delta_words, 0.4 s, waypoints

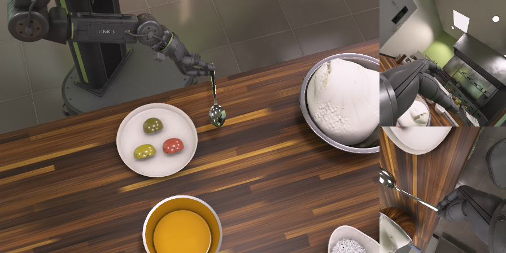R 75 1310 784, 98 5 -17, -7 99 -12, 0, tips 14 35 104, 20 44 106, 5 43 105, -8 35 48, -18 34 43. L 315 964 932, -29 -6 -96, -94 21 27, 81, tips 13 10 103, 18 -89 104, 3 -89 105, -11 -90 102, -24 -88 86. Camera 1375, 1 91 42, 100 -2 0

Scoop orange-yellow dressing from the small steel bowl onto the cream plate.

R right 11 up 48 near 75 cw 12 open 1t507541469i492475486m498480486r500500500l500500500 L right 0 tipaway 0
